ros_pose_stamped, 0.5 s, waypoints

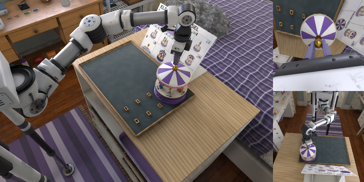R 866 -73 241, 0 0 -100, 82 57 0, 25. Base. Camera 364 -550 858, 32 53 -79, 86 -51 0
pose: {position: {x: 0.8658, y: -0.0731, z: 0.2408}, orientation: {x: 0.464, y: 0.886, z: -0.003, w: 0.000}}
gripper: {position: 0.0245}
base: {forward: 0.0000, left: 0.0000, turn_left: 0.000}

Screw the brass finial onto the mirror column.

pose: {position: {x: 0.8660, y: -0.0743, z: 0.2351}, orientation: {x: 0.464, y: 0.886, z: -0.002, w: 0.000}}
gripper: {position: 0.0000}
base: {forward: 0.0001, left: 0.0002, turn_left: 0.000}
